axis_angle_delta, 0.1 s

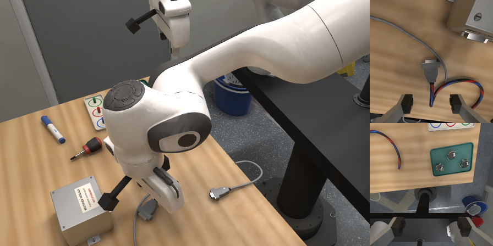R 570 -121 237, 0 0 -100, 0 -100 0, 80. L 741 207 78, -8 -3 -100, 37 -93 0, 56. Camera 821 626 670, -27 -68 -68, -93 38 -1

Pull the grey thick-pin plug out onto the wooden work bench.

right position: 0.0 0.0 0.0
left position: -0.5 0.0 3.0; rotation: 0.27 0.95 -0.15 0.3
